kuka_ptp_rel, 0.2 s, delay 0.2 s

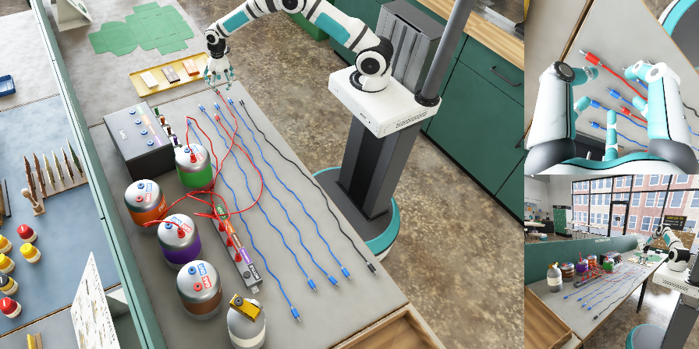R joints 51 56 74 0 50 -126, 467 -507 99, 0 0 -100, 27 96 0, 74, tips 0 -45 146, 43 -14 147, 27 36 147, -26 37 146, -43 -14 147. Torso joints 747. Base. Camera 1008 910 1285, -30 -56 -78, -88 47 0

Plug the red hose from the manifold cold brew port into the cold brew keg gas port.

PTP_REL {A1 0.02, A2 0.24, A3 -0.23, A4 0.00, A5 0.01, A6 -0.02}
GRIP(74.3)
